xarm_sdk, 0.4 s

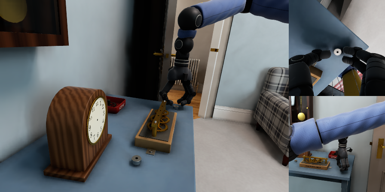R 601 -331 24, 0 0 -100, -72 -70 0, 31, tips 0 -28 159, 15 26 161, -15 26 160. Base. Camera 443 401 299, 38 -87 -32, -91 -42 7
arm.set_servo_cartesian([600.8, -331.0, 24.3, -180.0, -0.1, -45.7])
arm.set_gripper_position(173)
arm.move_thumb(0.0, -27.5, 159.1)
arm.move_index(15.2, 25.7, 160.6)
arm.move_middle(-15.2, 26.2, 160.2)
base.move(0.0, 0.0, 0.0)

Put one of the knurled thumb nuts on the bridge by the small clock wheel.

arm.set_servo_cartesian([600.0, -330.7, 2.9, -179.8, -0.2, -45.7])
arm.set_gripper_position(120)
arm.move_thumb(0.0, -23.8, 158.2)
arm.move_index(15.2, 21.6, 159.6)
arm.move_middle(-15.2, 23.6, 159.2)
